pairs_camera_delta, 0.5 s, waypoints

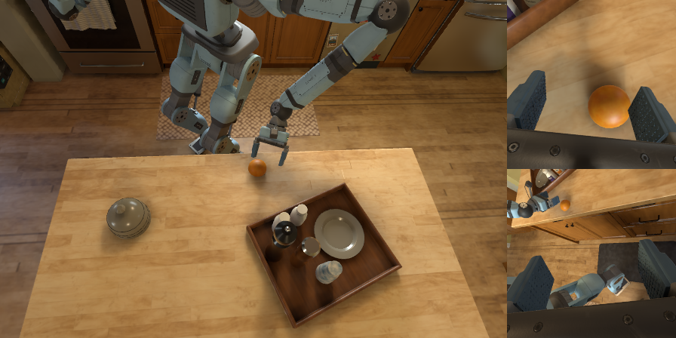R -478 -528 846, 44 88 20, -90 41 16, 94. L 51 -39 1001, -26 95 19, -92 -30 24, 92. Camera 1879, 6 -48 -88

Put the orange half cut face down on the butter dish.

R: position x=+0 y=+0 z=+0 | L: position x=-21 y=-33 z=+28 rotation rx=+1.7 ry=-9.1 rz=-1.0
